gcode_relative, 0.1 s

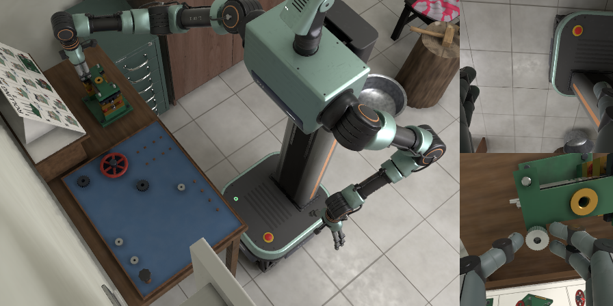R 480 -613 980, -1 0 -100, 13 99 0, 28, tips 0 -23 146, 12 22 146, -12 22 147. L 92 310 714, 0 0 -100, 0 -100 0, 126, tips 0 75 145, 12 -74 147, -12 -74 147. Base. Camera 757 542 2446, -30 -35 -89, -79 62 2

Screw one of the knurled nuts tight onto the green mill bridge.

T1 G91 G1 X-0.3 Y0.5 Z-0.1 A0.1 B0.0 C11.8 S28.2
